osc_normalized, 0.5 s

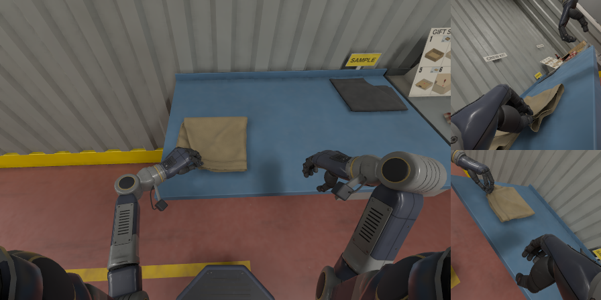R 374 -254 953, 0 0 -100, 91 41 0, 34, tips 15 22 124, 21 71 125, 4 71 125, -12 72 121, -27 74 109. L 491 94 865, 45 -54 -71, -45 55 -71, 0, tips 14 -38 125, 21 -49 125, 3 -49 127, -13 -47 122, -28 -49 109. Base. Head 0 53. Camera 107 0 1447, 61 0 -80, 0 -100 0

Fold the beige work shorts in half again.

[0.000, 0.000, 0.000, 0.000, 0.000, 0.000, 0.29, 0.000, 0.000, 0.000, 0.000, 0.000, 0.000, 0.000, 0.000, 0.000, 0.000, 0.000, 0.000, 0.000, 0.000, 0.000, -0.010, 0.011, -0.017, -0.049, -0.032, -0.001, 1.00, 0.000, 0.000, 0.000, 0.000, 0.000, 0.000, 0.000, 0.000, 0.000, 0.000, 0.000, 0.000, 0.000, 0.000, 0.000, 0.000, 0.000, 0.000, 0.000, 0.000]
